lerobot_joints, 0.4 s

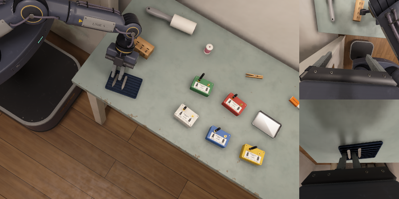R joints -54 84 -35 46 -5 83 120, 522 91 26, 8 -50 -86, 99 17 0, 18. L joints 1 -6 4 100 -20 87 5, 339 291 277, 0 0 -100, 0 -100 0, 110. Torso joints 451. Camera 760 -273 1147, -7 30 -95, 85 52 10
{"right_j1.pos": -53.9, "right_j2.pos": 83.5, "right_j3.pos": -35.5, "right_j4.pos": 46.4, "right_j5.pos": -5.1, "right_j6.pos": 83.1, "right_j7.pos": 120.4, "right_grip.pos": 16, "left_j1.pos": 0.7, "left_j2.pos": -5.6, "left_j3.pos": 4.4, "left_j4.pos": 100.3, "left_j5.pos": -19.6, "left_j6.pos": 86.8, "left_j7.pos": 5.0, "left_grip.pos": 100, "t1.pos": 451.1}

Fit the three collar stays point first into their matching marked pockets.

{"right_j1.pos": -53.9, "right_j2.pos": 83.7, "right_j3.pos": -35.4, "right_j4.pos": 46.7, "right_j5.pos": -5.0, "right_j6.pos": 82.7, "right_j7.pos": 120.5, "right_grip.pos": 0, "left_j1.pos": 0.7, "left_j2.pos": -5.6, "left_j3.pos": 4.4, "left_j4.pos": 100.3, "left_j5.pos": -19.6, "left_j6.pos": 86.8, "left_j7.pos": 5.0, "left_grip.pos": 100, "t1.pos": 451.1}
